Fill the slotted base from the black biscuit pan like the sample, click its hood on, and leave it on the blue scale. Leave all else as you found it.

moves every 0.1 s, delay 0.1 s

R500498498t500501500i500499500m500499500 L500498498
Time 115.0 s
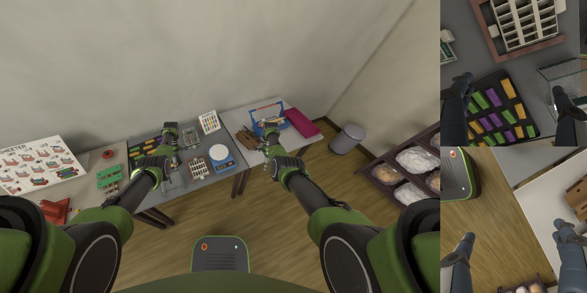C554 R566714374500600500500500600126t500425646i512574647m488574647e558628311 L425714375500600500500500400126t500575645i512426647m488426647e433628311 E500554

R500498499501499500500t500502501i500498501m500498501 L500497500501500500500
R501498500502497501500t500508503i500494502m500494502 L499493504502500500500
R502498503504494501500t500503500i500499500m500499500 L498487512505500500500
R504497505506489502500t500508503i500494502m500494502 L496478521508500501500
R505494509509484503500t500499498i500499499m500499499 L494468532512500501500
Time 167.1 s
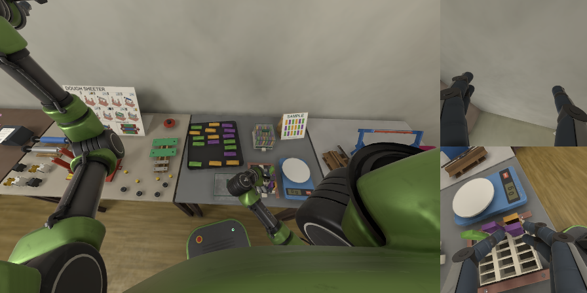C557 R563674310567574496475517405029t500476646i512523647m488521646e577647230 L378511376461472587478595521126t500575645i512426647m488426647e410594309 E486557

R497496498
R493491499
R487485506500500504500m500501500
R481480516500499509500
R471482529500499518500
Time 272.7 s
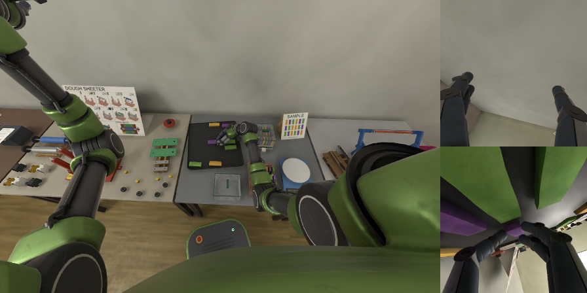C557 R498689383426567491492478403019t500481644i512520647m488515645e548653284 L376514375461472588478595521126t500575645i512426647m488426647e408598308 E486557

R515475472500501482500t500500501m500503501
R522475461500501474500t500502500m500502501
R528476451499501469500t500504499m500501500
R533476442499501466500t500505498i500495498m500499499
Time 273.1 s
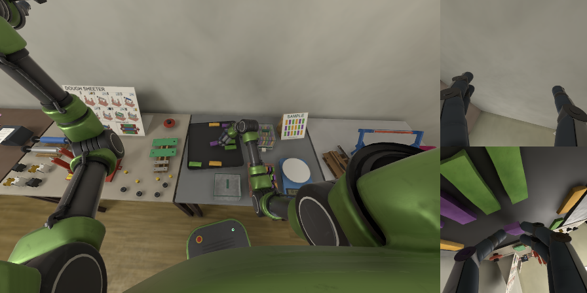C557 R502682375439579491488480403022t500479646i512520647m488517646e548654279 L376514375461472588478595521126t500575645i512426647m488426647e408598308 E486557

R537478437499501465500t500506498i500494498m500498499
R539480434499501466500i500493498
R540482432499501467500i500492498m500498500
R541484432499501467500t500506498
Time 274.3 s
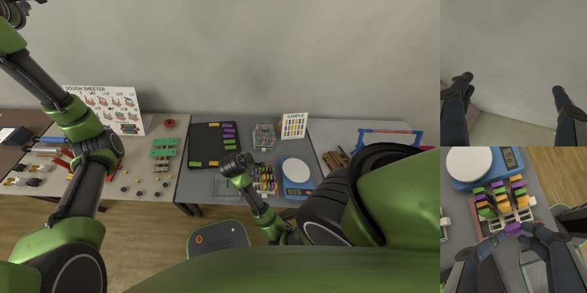C557 R544665317548587491474504404019t500481645i512520647m488514645e564653246 L378511376461472587478595521126t500575645i512426647m488426647e410594309 E486557

R514505486499501484500t500504499m500501500
R510505492499501490500t500502500i500493498m500503501
R505503496499500494500t500501500i500494498
R503502498
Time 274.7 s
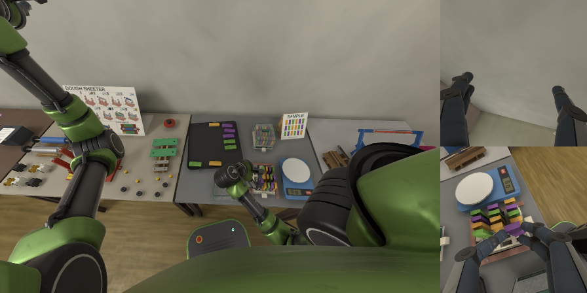C557 R550666311565575490474509404019t500481645i512520647m488515645e569652243 L378511376461472587478595521126t500575645i512426647m488426647e410594309 E486557

hold
Ri500495499
hold
hold
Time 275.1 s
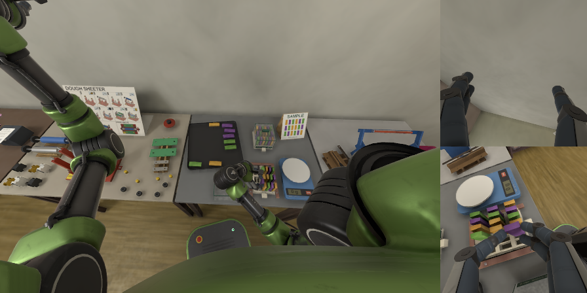C557 R550667311567573489475509404021t500480645i512520647m488516646e569652243 L378511376461472587478595521126t500575645i512426647m488426647e410594309 E486557

hold
R500500500
R500502500
R500504500
R501505499
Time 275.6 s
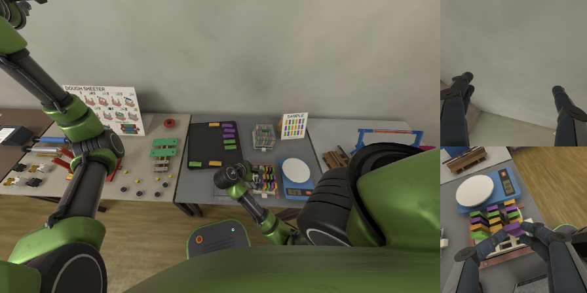C557 R550667311567573489475509404021t500480645i512520647m488516646e569652243 L378511376461472587478595521126t500575645i512426647m488426647e410594309 E486557

R501506498501500500500
R501506498502500500500
R500506498503500500500
R500506497503500500500
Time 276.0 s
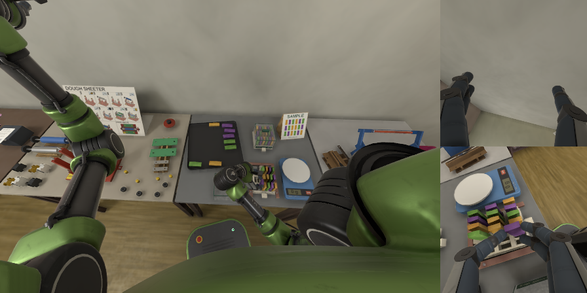C557 R551669311567573490475510404021t500480645i512520647m488516646e570652242 L378511376461472587478595521126t500575645i512426647m488426647e410594309 E486557

R500506497503500500500
R501506497504500500500
R501506497504500500500
R501506497
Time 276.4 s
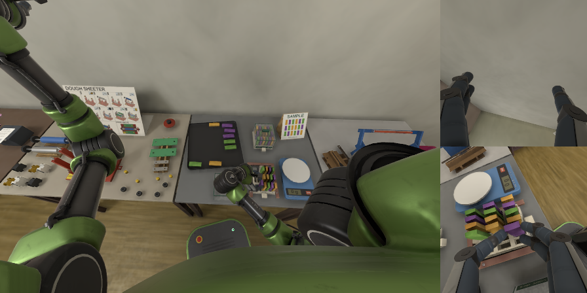C557 R550671310567574493475514404021t500480645i512520647m488516646e572651242 L378511376461472587478595521126t500575645i512426647m488426647e410594309 E486557

R500506497502500500500
R500505498502500500500
hold
hold
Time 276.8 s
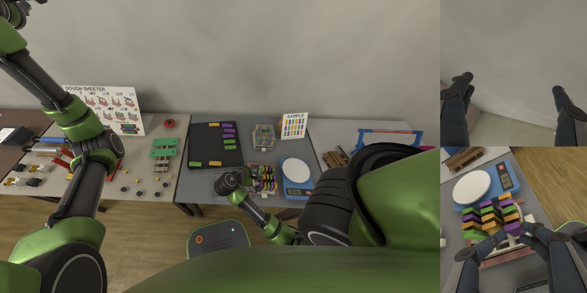C557 R550674310567574495475517405021t500480645i512520647m488516646e574651241 L378511376461472587478595521126t500575645i512426647m488426647e410594309 E486557

hold
Ri500496499
Rt500501500i500499500
Rt500499500i500501500m500501500
Rt500498500i500502500m500503500
Rt500496500i500503500m500504500
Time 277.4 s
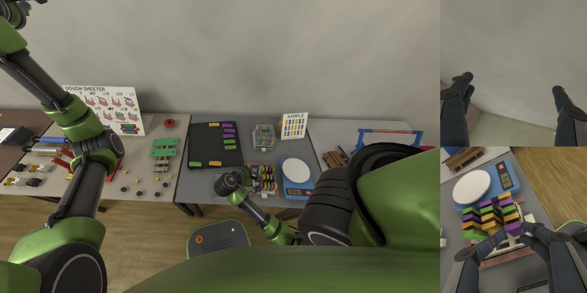C557 R550674310567574495475517405022t500479646i512521647m488517646e574651241 L378511376461472587478595521126t500575645i512426647m488426647e410594309 E486557

Ri500503500
Ri500502500m500504500
hold
R500499499
